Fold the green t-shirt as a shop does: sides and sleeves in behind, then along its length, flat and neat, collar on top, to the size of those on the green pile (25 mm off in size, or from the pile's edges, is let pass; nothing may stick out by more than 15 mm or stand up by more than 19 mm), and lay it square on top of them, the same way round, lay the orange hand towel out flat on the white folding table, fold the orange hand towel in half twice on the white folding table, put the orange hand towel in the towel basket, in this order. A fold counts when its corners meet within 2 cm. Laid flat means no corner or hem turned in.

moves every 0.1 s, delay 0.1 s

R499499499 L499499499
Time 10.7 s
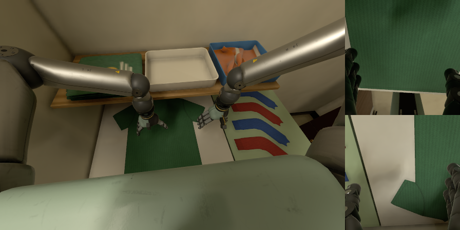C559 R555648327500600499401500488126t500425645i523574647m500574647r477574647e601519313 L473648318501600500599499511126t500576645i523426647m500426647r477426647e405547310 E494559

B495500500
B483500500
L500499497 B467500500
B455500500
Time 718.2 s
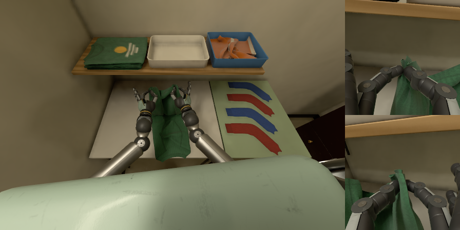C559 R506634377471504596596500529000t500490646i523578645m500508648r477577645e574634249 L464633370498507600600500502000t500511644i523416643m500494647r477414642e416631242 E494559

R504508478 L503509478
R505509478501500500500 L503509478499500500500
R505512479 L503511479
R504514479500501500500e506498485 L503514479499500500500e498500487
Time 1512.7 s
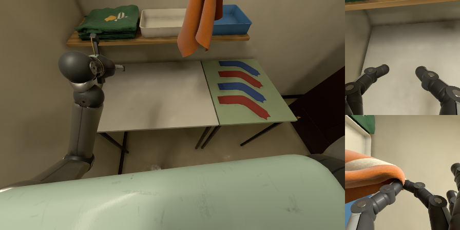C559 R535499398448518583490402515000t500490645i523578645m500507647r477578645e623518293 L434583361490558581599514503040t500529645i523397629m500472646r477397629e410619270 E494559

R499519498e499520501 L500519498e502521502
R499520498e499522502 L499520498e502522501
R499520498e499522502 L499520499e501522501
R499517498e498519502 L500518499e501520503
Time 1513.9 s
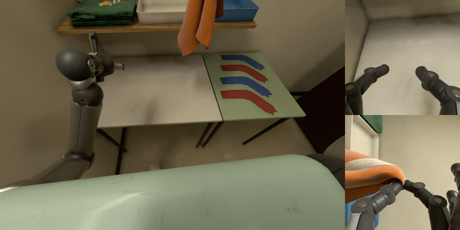C559 R535498398448518583490402515000t500490645i523578645m500507647r477578645e622518293 L434581361490558581599514503040t500529645i523397629m500472646r477397629e410619272 E494559

hold
hold
hold
hold
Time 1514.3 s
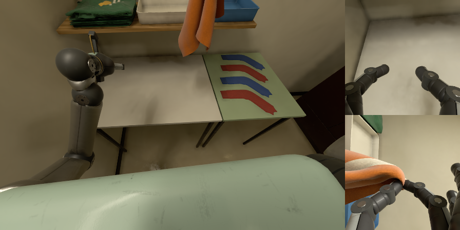C559 R535498398448518583490402515000t500490645i523578645m500507647r477578645e622518293 L434581361490558580599514503040t500529645i523397629m500472646r477397629e410619272 E494559

hold
hold
hold
hold
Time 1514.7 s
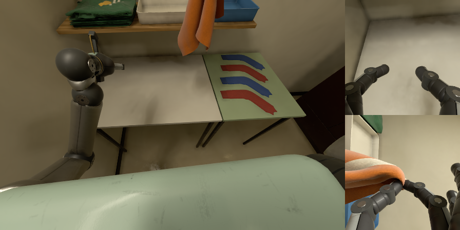C559 R535498398448518583490402515000t500490645i523578645m500507647r477578645e622518293 L434581361490558580599514503040t500529645i523397629m500472646r477397629e410619272 E494559

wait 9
Le490494503
Le482489505
Le481487505
L499499499t500499500e482486505
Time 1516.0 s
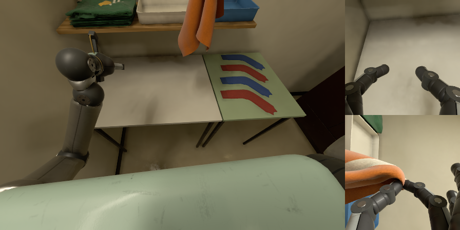C559 R535498398448518583490402515000t500490645i523578645m500507647r477578645e622518293 L434581361490558581599514503040t500529645i523397629m500472646r477397629e404615273 E494559

R494504495499500500500 L498500499500502501500
R486511491498499499500 L495502500499505504500t500494499i500502502m500507499r500502502
R480516488497498499500 L494504500498507506500t500499500i500501500m500501501r500500501
R479518488497499499500 L493503501498508506500t500496499i500501501m500504499
